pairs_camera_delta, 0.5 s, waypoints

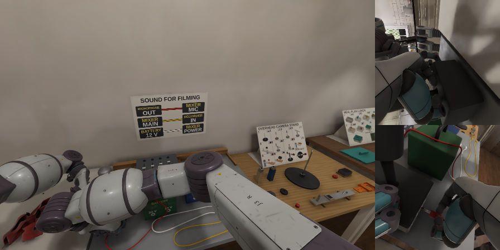R -314 437 591, -20 85 49, 95 5 31, 0, tips 24 42 133, 27 70 136, 9 56 79. L -366 335 678, 80 45 40, -23 -39 89, 12, tips 24 -35 133, 26 -81 135, 9 -54 93. Base. Head -14 24. Camera 664, 0 -91 -41

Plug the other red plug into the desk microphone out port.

R: position x=-2 y=-1 z=+6 rotation rx=-0.6 ry=-0.4 rz=-0.3 thumb thumb_x=+3 thumb_y=+15 thumb_z=-7 index index_x=+3 index_y=-15 index_z=-9 middle middle_x=+0 middle_y=+0 middle_z=+1 | L: position x=-2 y=+11 z=+5 rotation rx=+0.2 ry=+0.0 rz=+0.1 grip=+3 thumb thumb_x=+1 thumb_y=+0 thumb_z=+1 index index_x=-1 index_y=-5 index_z=+3 middle middle_x=+0 middle_y=+0 middle_z=+0 | base forward=+0 left=+0 turn_left=+0.0
